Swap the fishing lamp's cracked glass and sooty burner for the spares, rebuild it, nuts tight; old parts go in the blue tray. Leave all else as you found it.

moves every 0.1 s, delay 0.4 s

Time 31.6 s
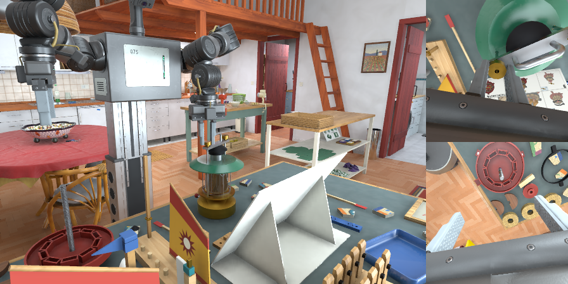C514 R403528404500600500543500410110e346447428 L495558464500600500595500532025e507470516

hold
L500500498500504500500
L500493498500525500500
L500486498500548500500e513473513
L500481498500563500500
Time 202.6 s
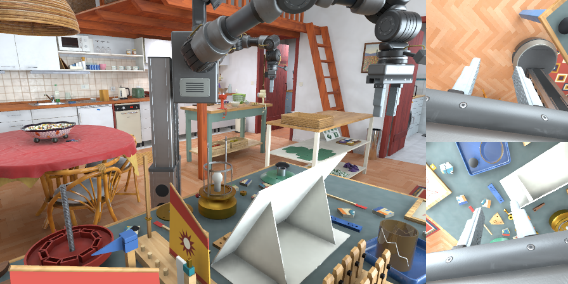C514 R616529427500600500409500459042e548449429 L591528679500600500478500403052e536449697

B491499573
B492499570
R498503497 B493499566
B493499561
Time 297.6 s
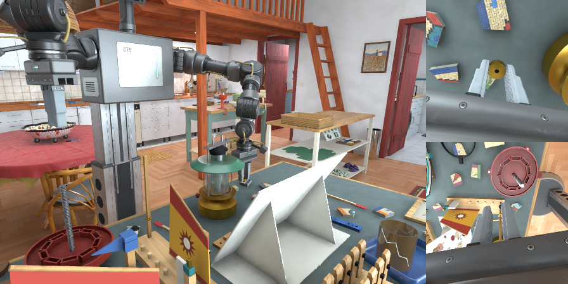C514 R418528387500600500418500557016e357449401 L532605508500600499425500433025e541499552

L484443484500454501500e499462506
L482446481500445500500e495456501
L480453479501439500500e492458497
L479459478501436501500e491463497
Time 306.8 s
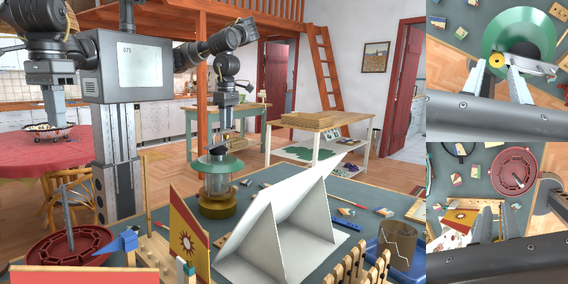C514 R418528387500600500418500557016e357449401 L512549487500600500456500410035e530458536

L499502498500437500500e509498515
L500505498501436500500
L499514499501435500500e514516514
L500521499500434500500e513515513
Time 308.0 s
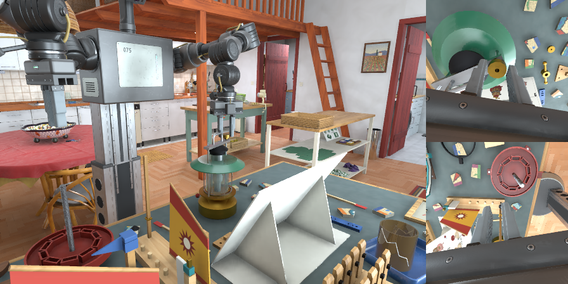C514 R418528387500600500418500557016e357449401 L512557487500600500594500535030e531464535

L500501498500500500495
L500501498500513500504
L499501498500536500500
L499501498500554500500e506489514
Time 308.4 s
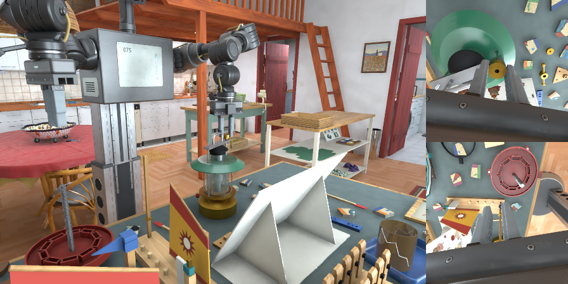C514 R418528387500600500418500557016e357449401 L512557487500600500593500537025e531465535

L499501498500562500500
L499501498500564500500
L499501498500564500500
L499501498500564500500e505487513
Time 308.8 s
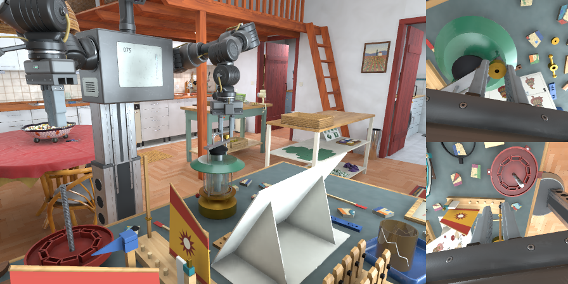C514 R418528387500600500418500557016e357449401 L512557487500600500600500509025e531464535

L499501498500563500500
L499501498500563500500
L499501498500564500500e504489512
L499501498500564500500
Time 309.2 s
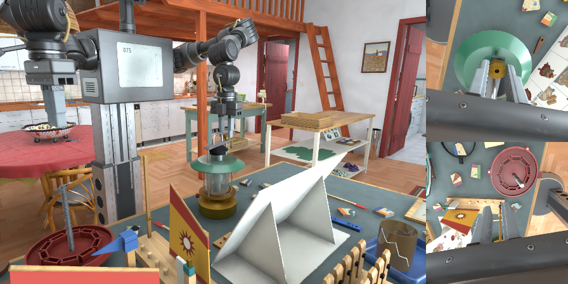C514 R418528387500600500418500557016e357449401 L512557487500600500573500431025e529460534

L499501498500564500500
L499501498500564500500e508495514
L499501498500564500500
L499501498500564500500e511500515
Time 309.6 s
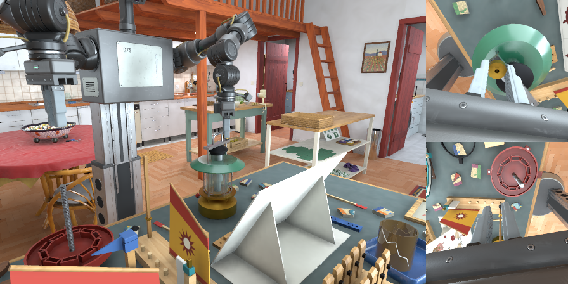C514 R418528387500600500418500557016e357449401 L512557487500600500497500400025e526455533

L499501498500564500500
L499501498500564500500e510498515
L499501498500563500500e511500515
L499501498500564500500
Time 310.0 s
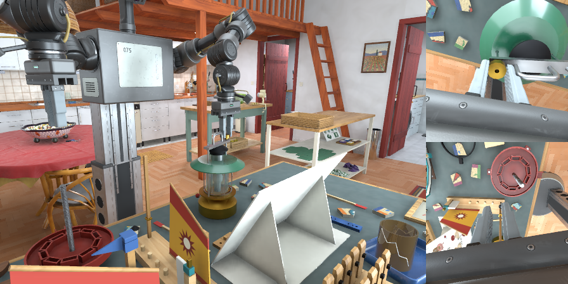C514 R418528387500600500418500557016e357449401 L512557487500600500424500435025e525452532

L499501498500564500500e513502516
L499501498500564500500
L500501498500564500500e512502515
L499501498500564500500e511500515
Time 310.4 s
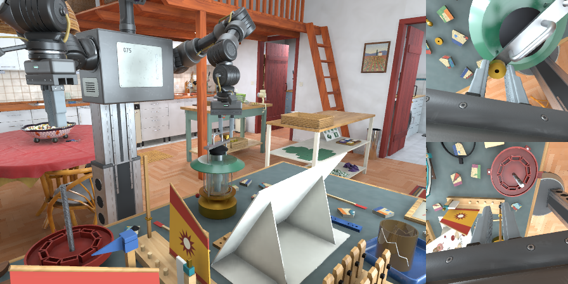C514 R418528387500600500418500557016e357449401 L512558487500600500401500515025e524452532

L499501498500564500500e511500515
L499501498500564500500e511500515
L499501498500564500500
L500501498500552500500
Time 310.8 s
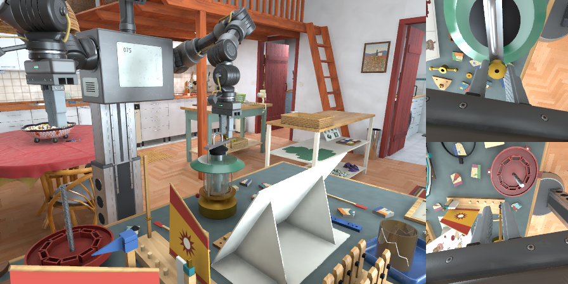C514 R418528387500600500418500557016e357449401 L512558487500600500445500584025e524452532

L500501498500529500500
hold
L500501498500501500500
hold
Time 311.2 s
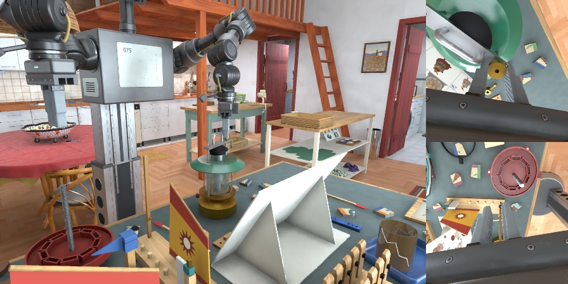C514 R418528387500600500418500557016e357449401 L512558487500600500525500597025e524452532

L499501498500500500510
L499501498500500500505
hold
hold
L500499498
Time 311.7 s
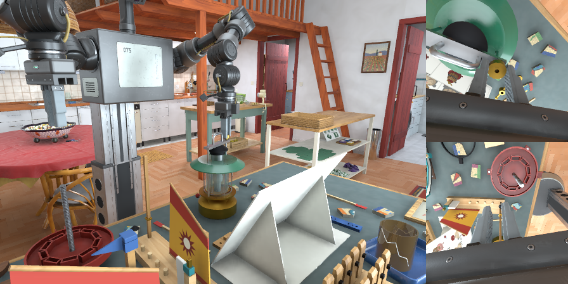C514 R418528387500600500418500557016e357449401 L512558487500600500540500592025e523451531

L500493499
L501485499
L500480499
L500481498500496500505
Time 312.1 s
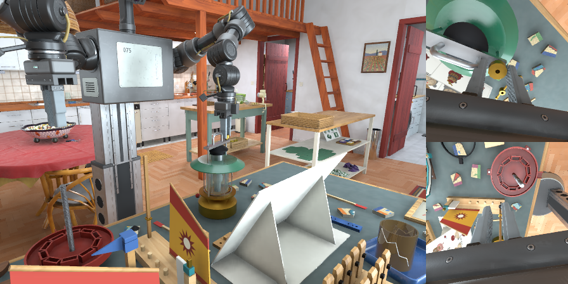C514 R418528387500600500418500557016e357449401 L512558487500600500540500591030e523451531

L499488498501477500500
L500495498501455500500
L500500498501441500500
L501502498500437499500
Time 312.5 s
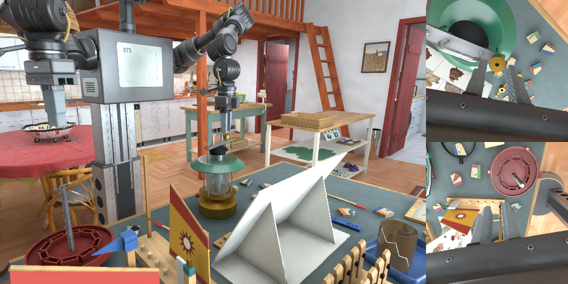C514 R418528387500600500418500557016e357449401 L512552487500600500540500592030e523447533

L501502499500436499500
L500501499500437499500
L499501499500437500500e516509518
L500501498500437500500
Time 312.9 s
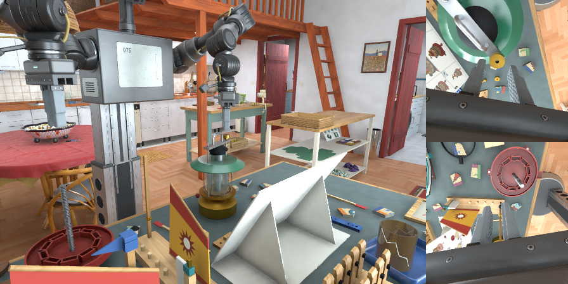C514 R418528387500600500418500557016e357449401 L512549487500600500483500599035e524448534

L500501498500437500500
L500501498500437500500
L500501498500437500500
L500501498500437500500e514510516
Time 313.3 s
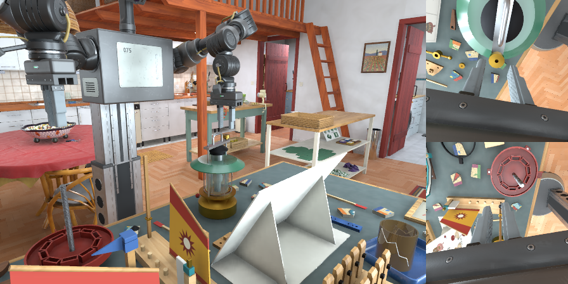C514 R418528387500600500418500557016e357449401 L512549487500600500415500553035e527452535

L500501498500437500500e513506517
L499501499500436500500e510499516
L499501499500437500500
L499501498501437500500e511502516
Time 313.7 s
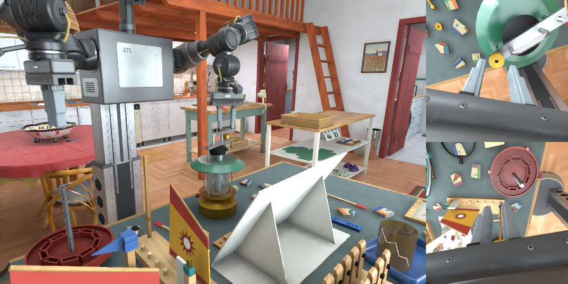C514 R418528387500600500418500557016e357449401 L512549487500600500404500473035e529457536

L500502498501437500500e509500514
L501501498501437500500
L500501498500437500500e510498517
L500501499500437500500e510499517
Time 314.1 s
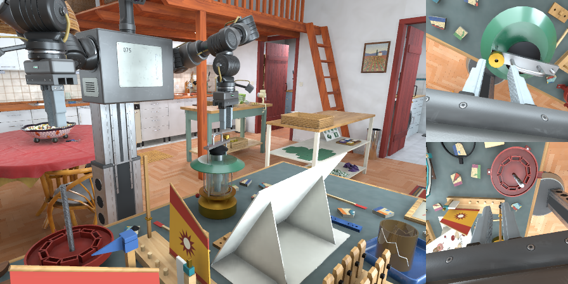C514 R418528387500600500418500557016e357449401 L512549487500600500456500410035e530457536

L500500499500437499500
L499502499500436500500e511502516
L499510498500435500500e511506514
L500518498500434500500e513512514
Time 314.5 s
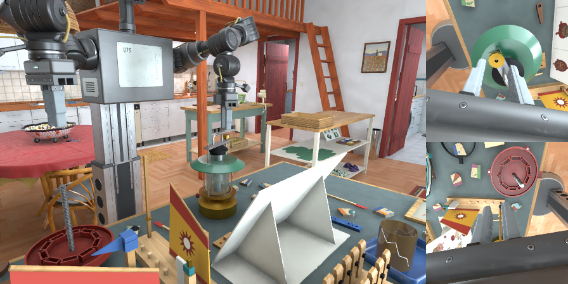C514 R418528387500600500418500557016e357449401 L512549487500600500537500407035e530458536

L500523498500433500500
L501521499500437500495
L501514499500457500500
L500506499500480500495
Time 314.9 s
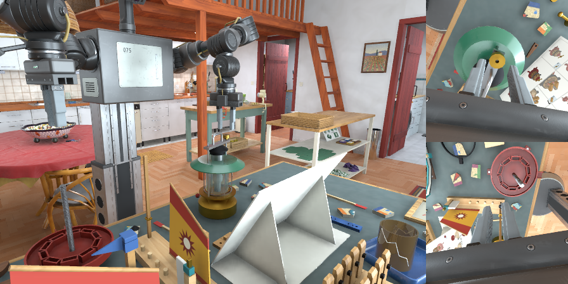C514 R418528387500600500418500557016e357449401 L512551487500600500594500467035e530458536

L499501498500496500495
hold
L499500498500501500495
L499500498500500500500
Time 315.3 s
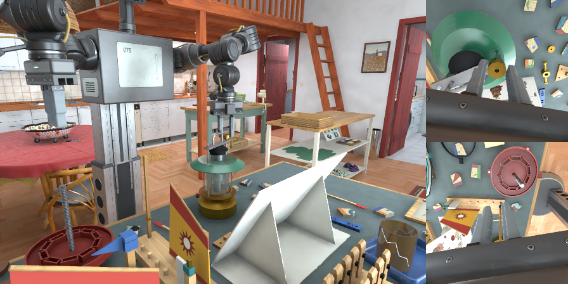C514 R418528387500600500418500557016e357449401 L512558487500600500593500536030e532467535

L499500498500500500495
L499500498500504500504
L499501498500525500500
L499501498500548500500e507489515
L500501498501563500500
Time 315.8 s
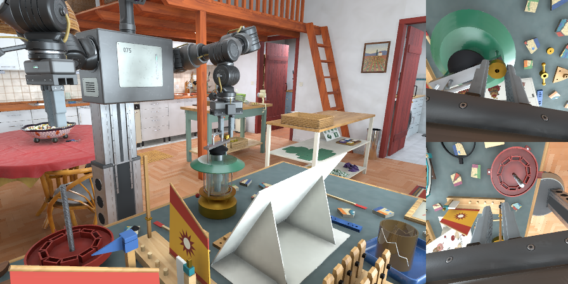C514 R418528387500600500418500557016e357449401 L512558487500600500593500536025e532467535

L500501498501567500500
L500501498500567500500
L500501498500567500500e505488513
L500501498500567500500
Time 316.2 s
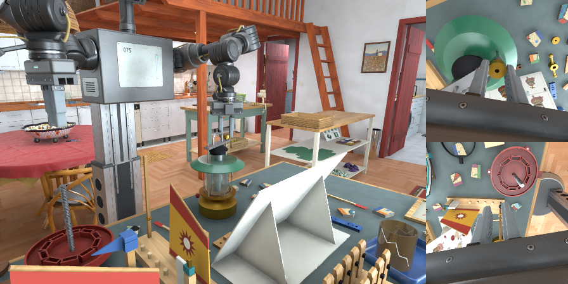C514 R418528387500600500418500557016e357449401 L512558487500600500600500508025e531465535

L500501498500567500500
L500501498500567500500e503485512
L500501498500567500500
L500501498500567500500
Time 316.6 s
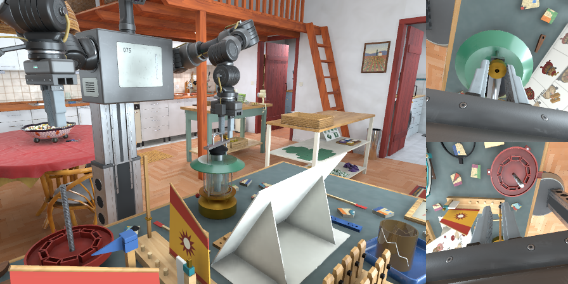C514 R418528387500600500418500557016e357449401 L512558487500600500569500428025e529461534

L500501498500567500500
L500501498500567500500
L500501498500567500500e508496513
L500501498500567500500e510499514
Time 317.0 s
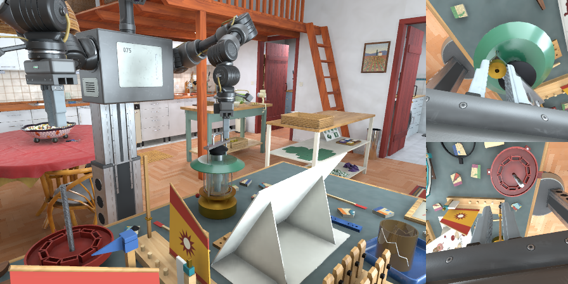C514 R418528387500600500418500557016e357449401 L512558487500600500488500401025e527456533

L500501498500567500500e512502515
L500501497500567500500
L500501497500568500500e511500515
L500501497500568500500
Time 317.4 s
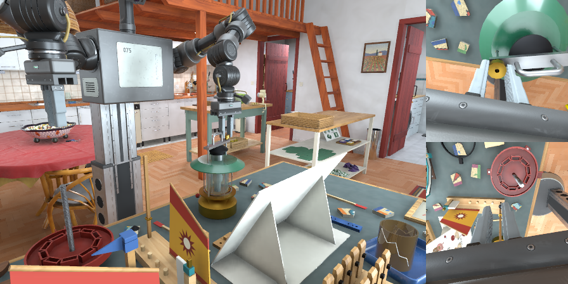C514 R418528387500600500418500557016e357449401 L512558488500600500415500447025e525452532

L499501498500567500500e512501516
L499501498500567500500
L499501498500563500500e513503516
L499501498500543500500
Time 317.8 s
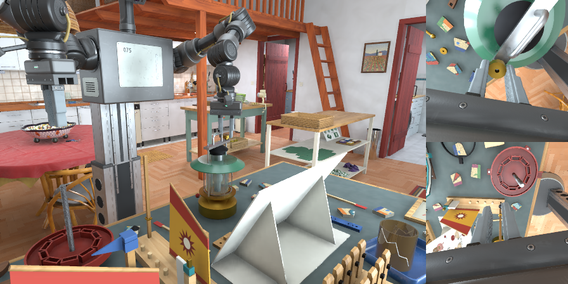C514 R418528387500600500418500557016e357449401 L512558488500600500406500533025e524452532

L499501498500519500500
hold
hold
L499501498500500500510
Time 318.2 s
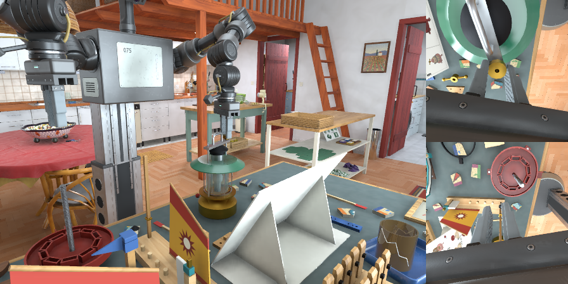C514 R418528387500600500418500557016e357449401 L512558487500600500465500594025e524452532

hold
hold
hold
L500499498500496500500
L500492499500475500500
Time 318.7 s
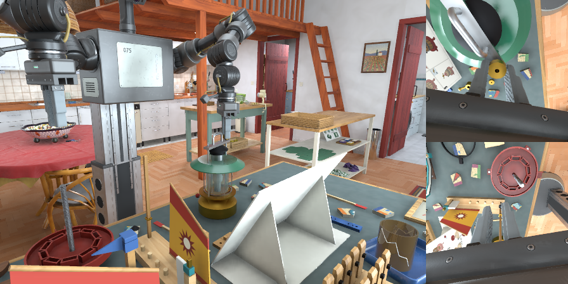C514 R418528387500600500418500557016e357449401 L512558487500600500481500598025e525453532

L501485499500452500500
L500481499500437500500
L500481499500433500500
L499488498501434500500
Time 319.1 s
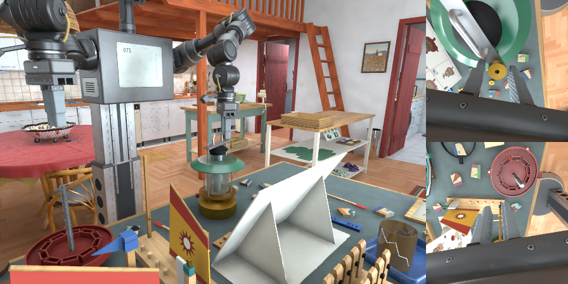C514 R418528387500600500418500557016e357449401 L512558487500600500480500598035e525453532

L500496498501436500500
L500501498500437500500
L501501498500437500500
L500501498500437500500e514508517
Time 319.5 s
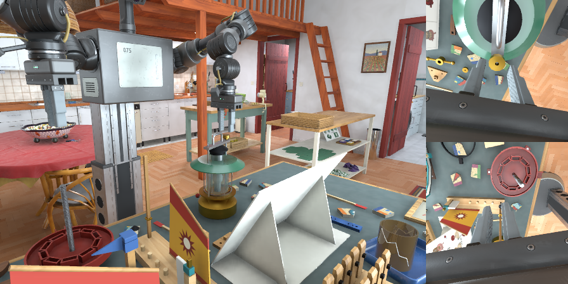C514 R418528387500600500418500557016e357449401 L512551487500600500420500560035e527452535

L500501498500437500500
L499501498500437499500e510501515
L499501499501437500500
L500500498501437500500e511502516
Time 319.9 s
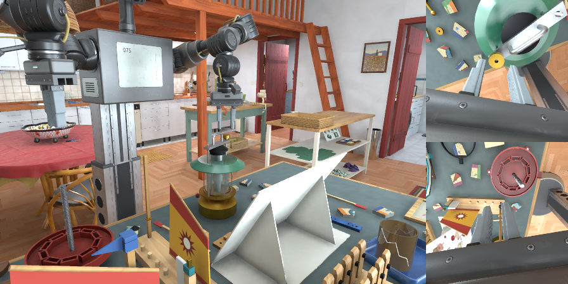C514 R418528387500600500418500557016e357449401 L512549487500600500402500480035e529456536

L500501498500437500500e510499516
L500501498500437499500
L500501499500436500500e510500516
L499502499500436500500e510498517
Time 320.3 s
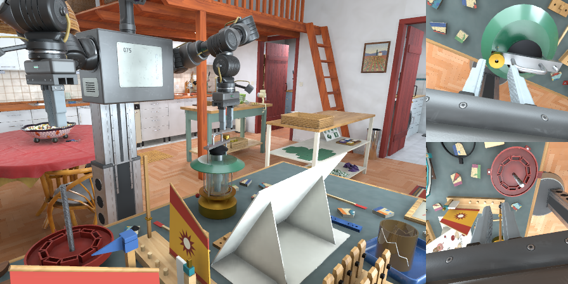C514 R418528387500600500418500557016e357449401 L512549487500600500449500414035e530458536

L500502498500436500500
L499510498500436500500
L500518498500434500500e513514513
L501523499500433500500e512512513
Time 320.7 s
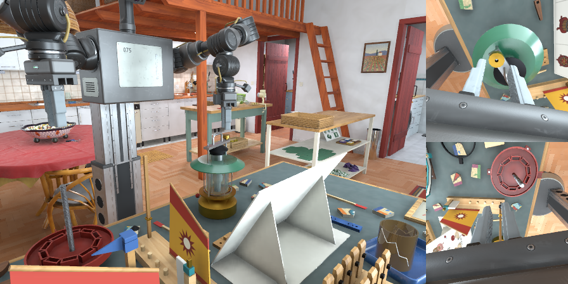C514 R418528387500600500418500557016e357449401 L512549487500600500530500405035e530458536

L501520498500437500495
L499513499500458500500
L499506499500481500495
L500502498500496500495
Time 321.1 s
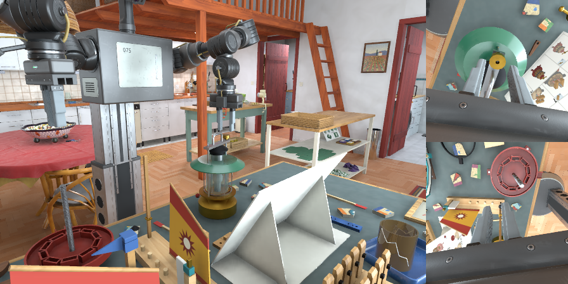C514 R418528387500600500418500557016e357449401 L512552487500600500592500460035e531461535

L500501498
L499501498500500500495
hold
L499501498500500500495
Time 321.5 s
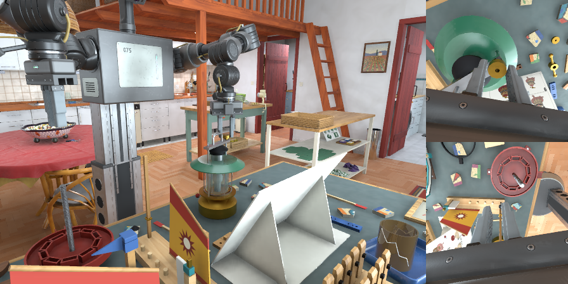C514 R418528387500600500418500557016e357449401 L512558487500600500598500519030e531465535

L499501498500504500504
L499501498500524500500
L499501498500546500500e507491514
L500501498500561500500
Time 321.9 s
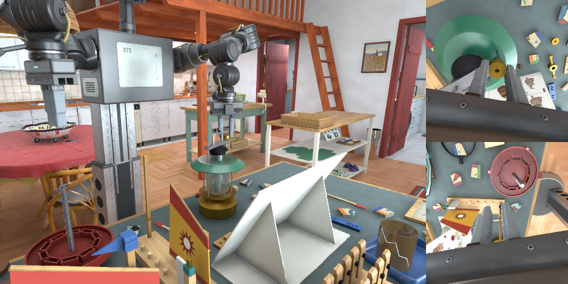C514 R418528387500600500418500557016e357449401 L512558487500600500598500519025e531465535

L500501498500564500500
L500501498500565500500e505488513
L500501498500565500500
L500501498500565500500
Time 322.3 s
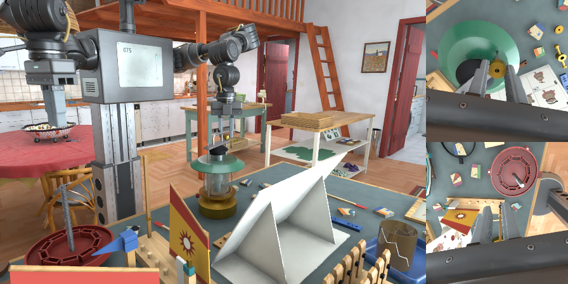C514 R418528387500600500418500557016e357449401 L512558487500600500600500491025e531464535

L500501498500565500500
L500501498500565500500e503488511
L500501498500565500500
L500501498500565500500
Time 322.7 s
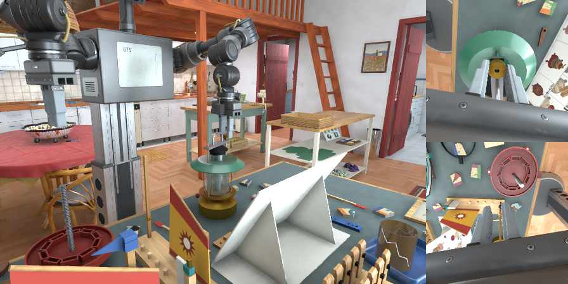C514 R418528387500600500418500557016e357449401 L512558487500600500559500419025e529459534

L500501498500564500500
L500501498500565500500e507494513
L500501498500565500500
L500501497500565500500e510500514
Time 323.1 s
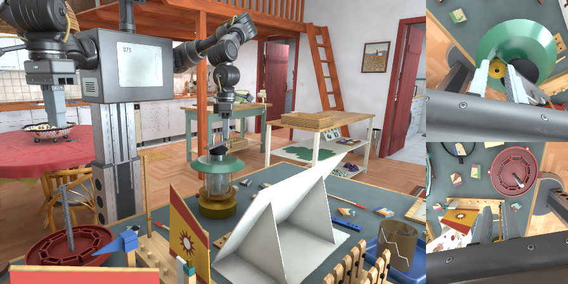C514 R418528387500600500418500557016e357449401 L512558487500600500477500403025e526455533

L500501497500565500500
L500501497500564500500e512502515
L500501497500565500500
L499501497500565500500e512501515
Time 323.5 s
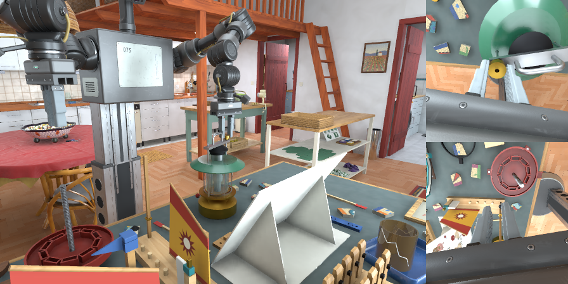C514 R418528387500600500418500557016e357449401 L512558488500600500411500454025e525452532

L499501497500565500500e511500515
L499501497500565500500
L499501498500561500500e512501516
L499501498500541500500
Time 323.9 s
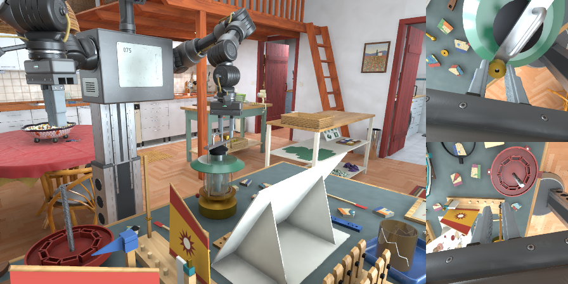C514 R418528387500600500418500557016e357449401 L512558488500600500407500536025e524452532

L499501498500519500500
hold
hold
hold
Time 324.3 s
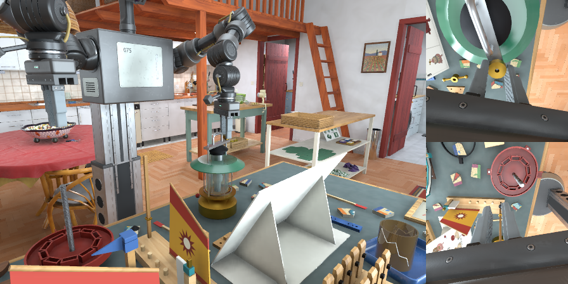C514 R418528387500600500418500557016e357449401 L512558487500600500465500594025e524452531

L499501498500500500510
hold
hold
hold
hold
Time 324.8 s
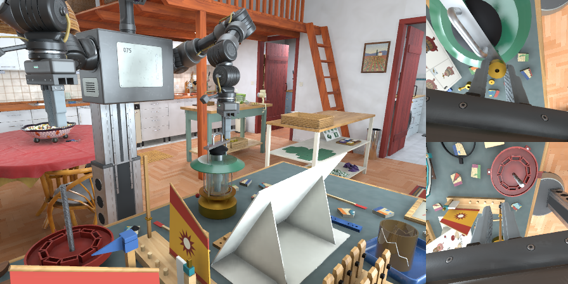C514 R418528387500600500418500557016e357449401 L512558487500600500481500598025e525453532

hold
L501497498500486500500
L500489498500463500500
L500482498500443500500
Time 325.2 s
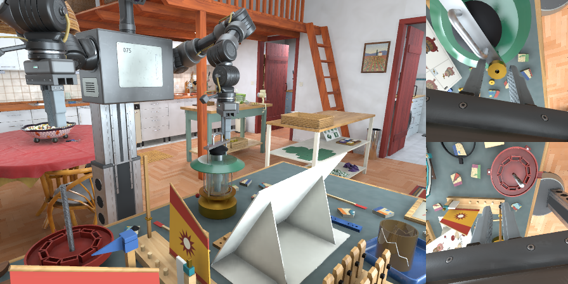C514 R418528387500600500418500557016e357449401 L512558487500600500481500598035e525453532

L499479499500434500500
L500484499500433500500
L500492499500435500500
L500499498500436500500e515507518
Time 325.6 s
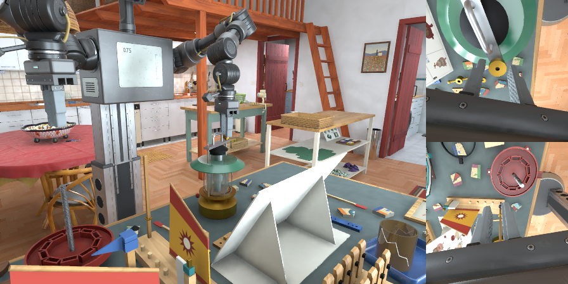C514 R418528387500600500418500557016e357449401 L512555487500600500454500589035e525453532

L501501498500436500500
L500501498501437500500
L500502498501437500500
L500501498500437500500
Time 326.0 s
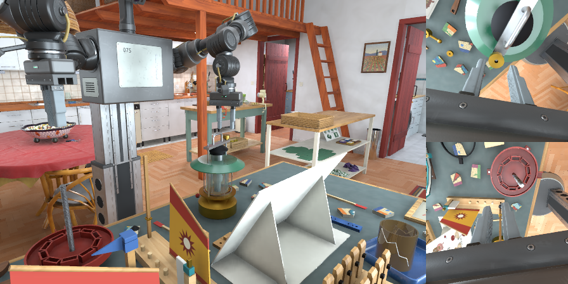C514 R418528387500600500418500557016e357449401 L512550487500600500402500522035e528453535

L500501499500437499500e511500517
L500501499500437500500
L499501498500437500500e510500516
L499501498500437500500e510500516
